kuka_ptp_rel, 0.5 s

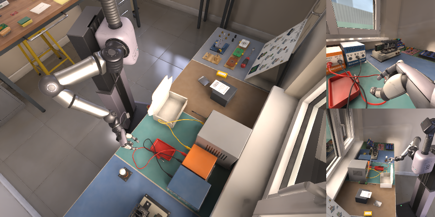R joints 75 135 44 133 -44 43 7, 222 -447 81, 74 4 -67, 11 -99 6, 12, tips 13 22 105, 13 57 105, 5 36 62, -8 34 55. Torso joints 809. Base. Camera 464 -732 1003, -14 49 -86, 98 21 -4

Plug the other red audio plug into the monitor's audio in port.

PTP_REL {A1 -2.29, A2 0.37, A3 0.92, A4 -2.01, A5 -1.75, A6 -6.01, A7 1.32}
